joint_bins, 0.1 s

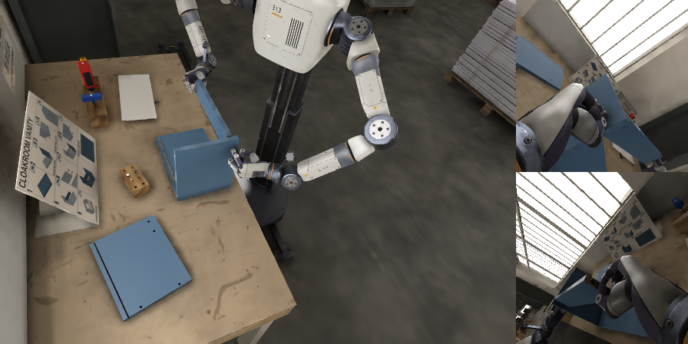R joints -34 72 -47 119 71 65 53, 281 -249 1087, 57 82 1, 82 -57 0, 0, tips 17 41 105, 20 51 106, 7 44 64, -10 42 57, -22 41 52. L joints 58 44 -109 85 43 45 108, 480 45 1090, -29 -95 5, -96 29 1, 0, tips 21 -44 80, 17 -49 125, 6 -44 75, -10 -40 66, -23 -39 60. Torso joints 922. Base. Camera 1152 382 1888, -61 -21 -76, -50 85 16

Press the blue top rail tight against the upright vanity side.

129 127 128 128 128 127 127 0 128 128 128 128 128 128 128 128 128 128 128 128 128 128 128 128 128 128 128 128 127 127 0 128 128 128 128 128 128 128 128 128 128 128 128 128 128 128 128 128 128 128
